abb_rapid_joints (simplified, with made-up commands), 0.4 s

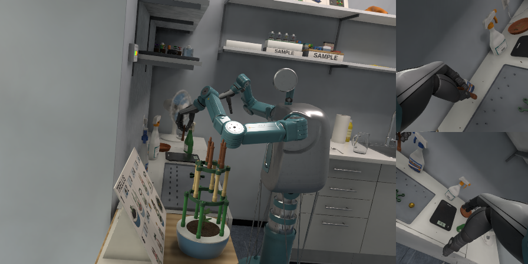R joints 86 66 -36 131 81 -107 55, 411 -290 347, 0 0 -100, 100 0 0, 96, tips 15 -12 123, 21 106 124, 4 106 125. L joints 86 24 -54 96 50 -94 44, 586 95 281, 3 -2 -100, -98 20 -4, 4, tips 15 -37 125, 21 -55 125, 4 -55 124. Torso joints 282. Base. Camera 420 1710 607, 6 -98 -20, -99 -8 12
T_ROB_R: MoveAbsJ [86.3,65.9,-36.0,131.5,81.0,-107.1,55.2], v10, fine, tool0;
T_ROB_R: g_MoveTo 96.0;
T_ROB_R: Set_thumb [15.0,-12.0,123.1];
T_ROB_R: Set_index [21.2,105.6,124.3];
T_ROB_R: Set_middle [4.0,106.3,125.3];
T_ROB_L: MoveAbsJ [85.7,24.1,-54.4,95.9,49.7,-94.0,44.3], v10, fine, tool0;
T_ROB_L: g_MoveTo 3.5;
T_ROB_L: Set_thumb [15.0,-36.8,125.4];
T_ROB_L: Set_index [20.6,-55.2,125.0];
T_ROB_L: Set_middle [4.3,-55.5,124.2];
Set_torso [281.9];
Set_base [0.0,0.0,0.0];

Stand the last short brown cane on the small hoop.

T_ROB_R: MoveAbsJ [86.2,66.0,-36.1,131.5,80.9,-107.1,55.2], v10, fine, tool0;
T_ROB_L: MoveAbsJ [85.4,38.3,-48.7,104.0,56.4,-97.7,43.1], v300, fine, tool0;
T_ROB_L: g_MoveTo 0.0;
T_ROB_L: Set_thumb [14.0,-45.1,123.1];
T_ROB_L: Set_index [20.3,-51.1,123.5];
T_ROB_L: Set_middle [4.0,-50.4,121.8];
Set_base [0.0,-0.1,0.0];
